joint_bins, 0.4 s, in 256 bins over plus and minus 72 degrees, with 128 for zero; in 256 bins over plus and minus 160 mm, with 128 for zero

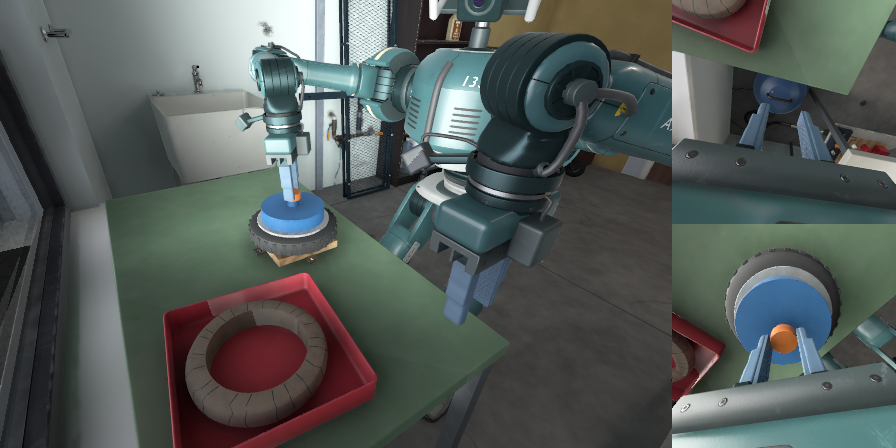R joints 99 32 -92 98 -78 90 113, 450 -101 124, -5 6 -100, -73 -68 0, 32. L joints 99 52 -84 84 94 -104 -63, 507 319 173, -1 1 -100, -99 10 1, 36. Torso joints 322. Base. Camera 781 415 412, -57 -64 -52, -76 65 3

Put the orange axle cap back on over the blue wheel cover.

127 128 127 128 127 127 128 0 128 128 128 128 128 128 128 84 128 128 128 128
